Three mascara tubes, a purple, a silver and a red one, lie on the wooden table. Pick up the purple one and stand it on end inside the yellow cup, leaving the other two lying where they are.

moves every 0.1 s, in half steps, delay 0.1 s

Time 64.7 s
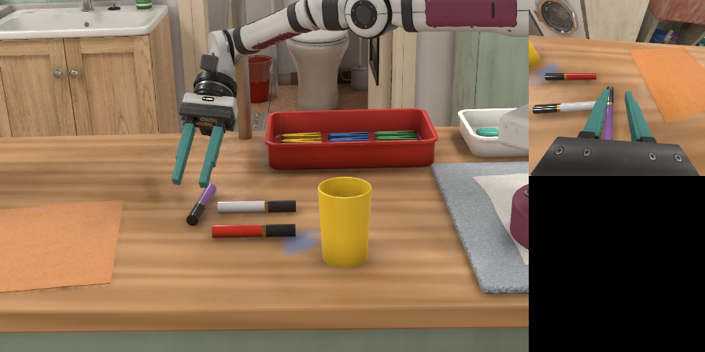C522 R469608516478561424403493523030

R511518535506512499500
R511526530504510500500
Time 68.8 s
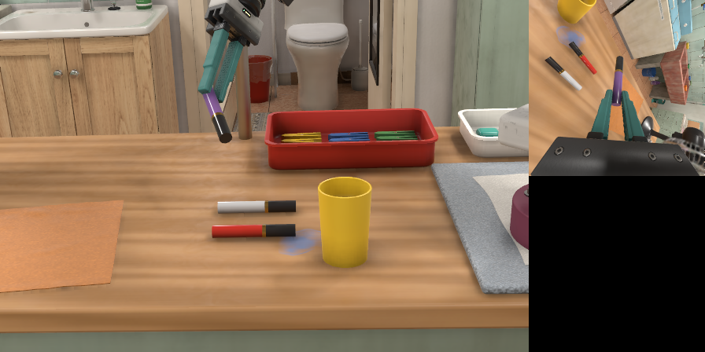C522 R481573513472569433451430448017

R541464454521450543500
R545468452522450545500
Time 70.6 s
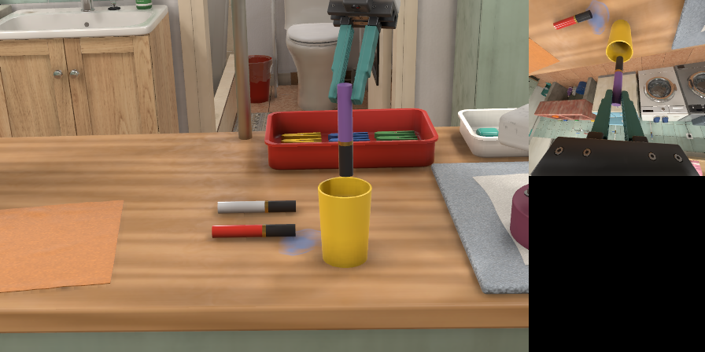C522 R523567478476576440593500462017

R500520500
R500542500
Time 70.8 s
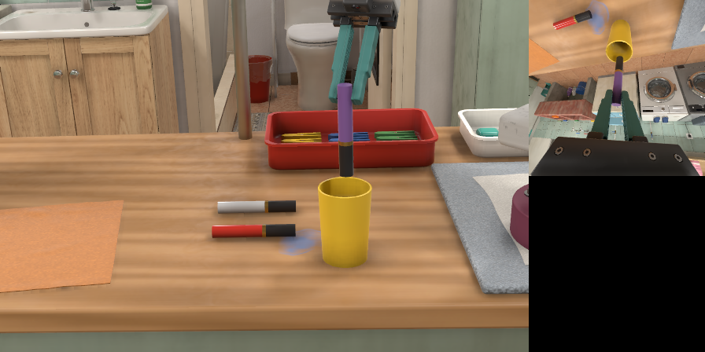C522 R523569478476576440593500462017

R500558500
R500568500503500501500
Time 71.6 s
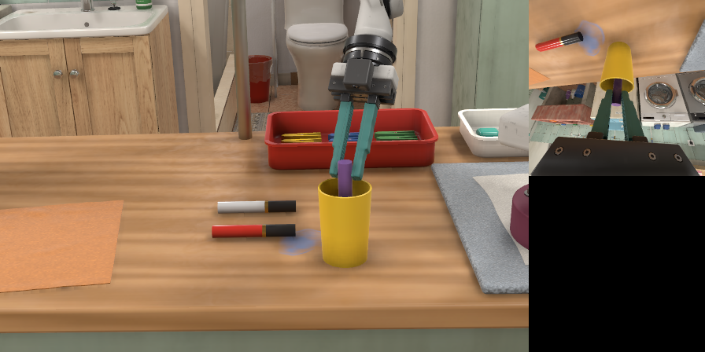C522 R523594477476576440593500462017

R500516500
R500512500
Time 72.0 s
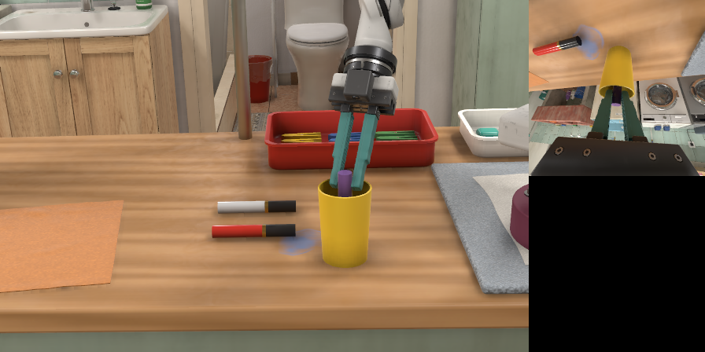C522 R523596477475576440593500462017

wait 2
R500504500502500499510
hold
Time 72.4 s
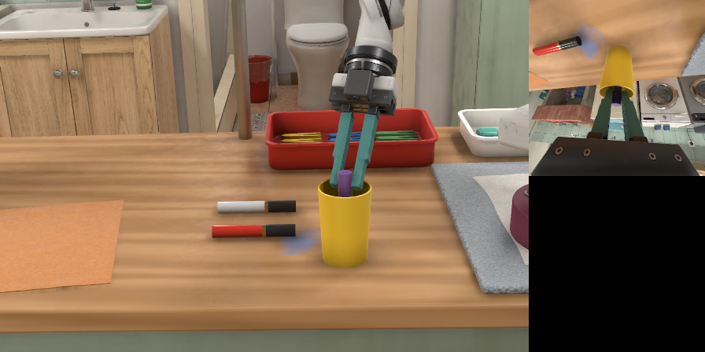C522 R523596477475576440593500462017

hold
hold
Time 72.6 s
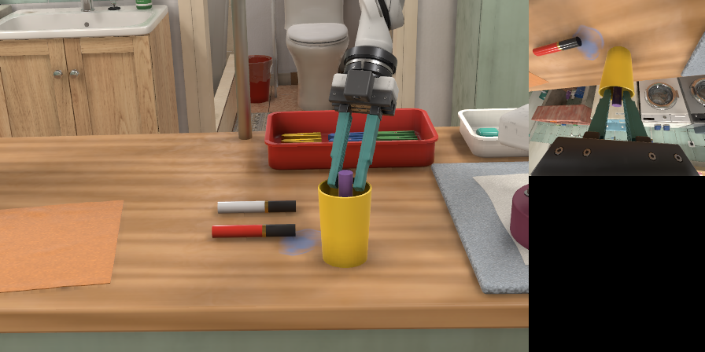C522 R523596477476576440593500462027

R501496502
R502484505
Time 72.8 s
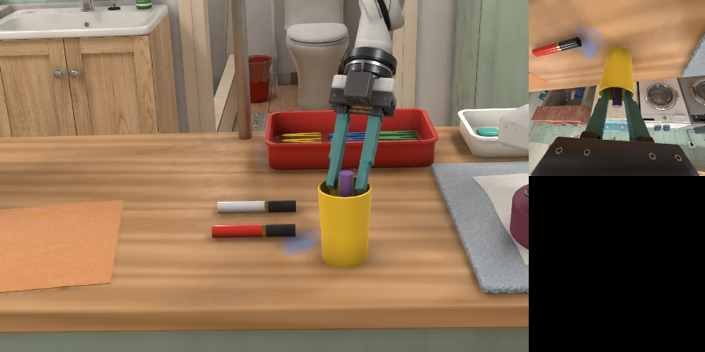C522 R523596478476577440593500462027

R505470511500500500504
R505456517
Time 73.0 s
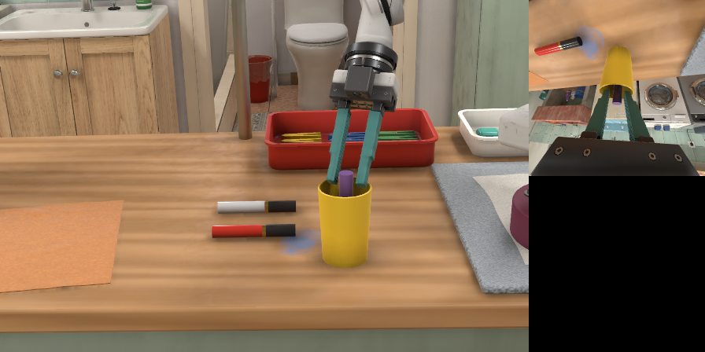C522 R523593479475577441593500462031

R508442523500500500525
R512430527
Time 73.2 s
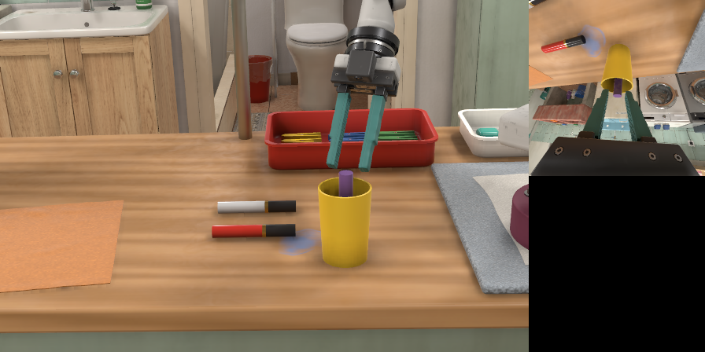C522 R524587481475577441592501462045

R512430527499498498535
R510442522
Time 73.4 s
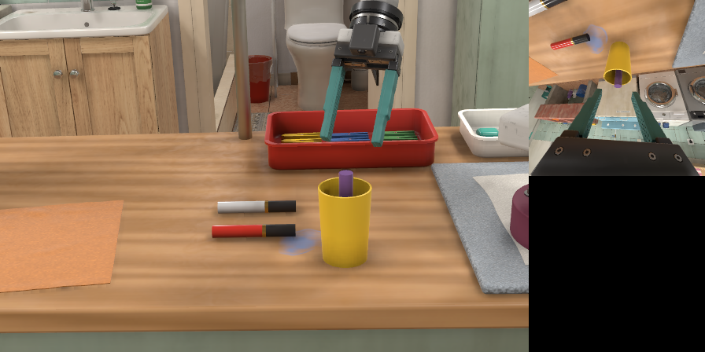C522 R525579484475577441593500462070

R506460515
R502482505
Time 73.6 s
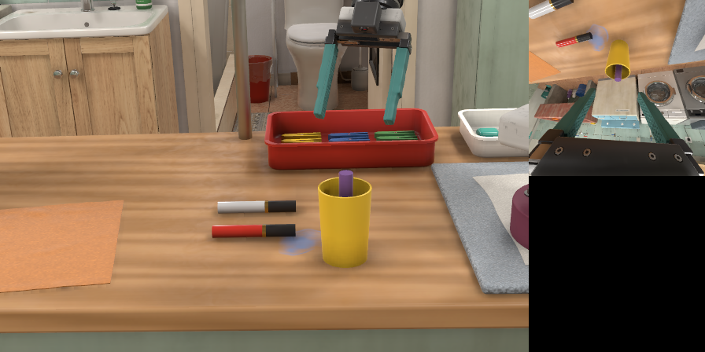C522 R526574486476577441593500462080

R501496502
hold
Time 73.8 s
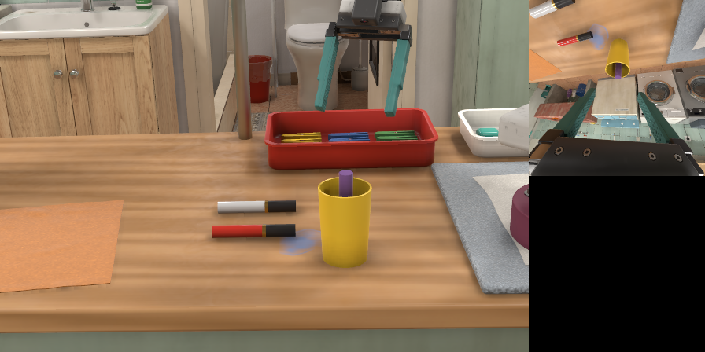C522 R526574486476577441593500463080

hold
hold
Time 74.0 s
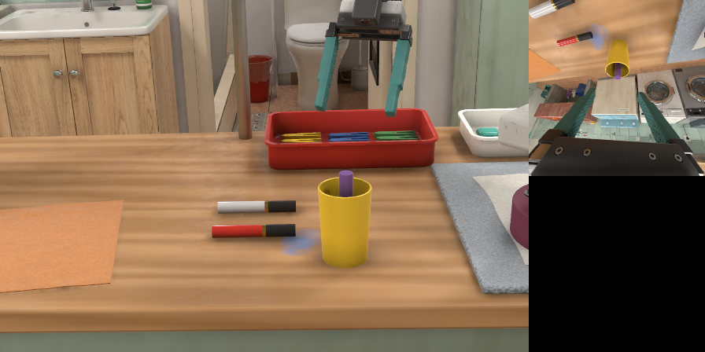C522 R526574487476577441593500463080

hold
hold
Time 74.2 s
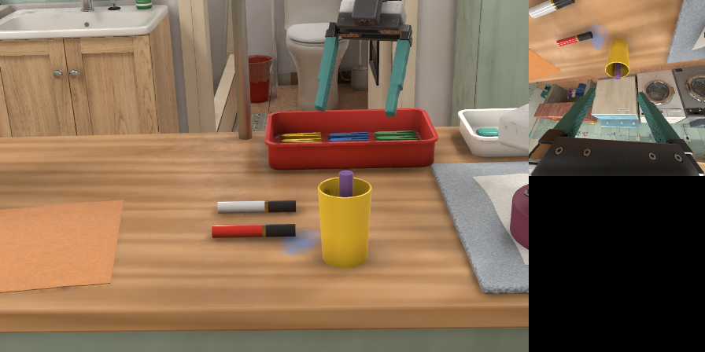C522 R526574486476577440593500463080

hold
hold
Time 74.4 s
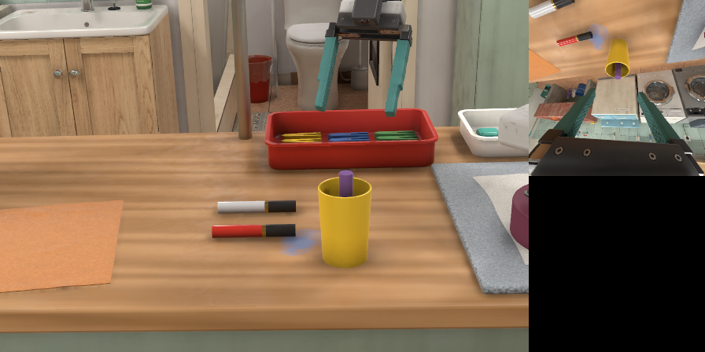C522 R526574486476577440593500463080

hold
hold
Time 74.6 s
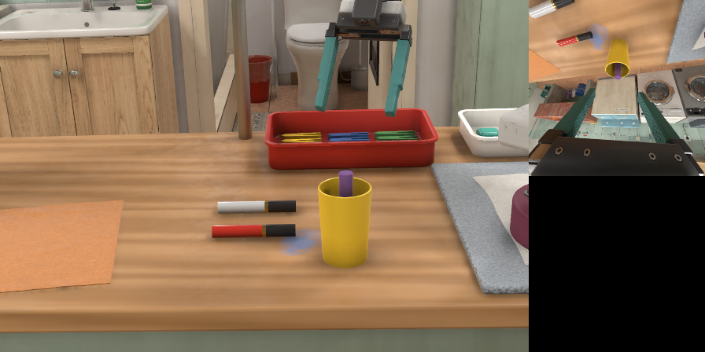C522 R526574486476577440593500463080

done
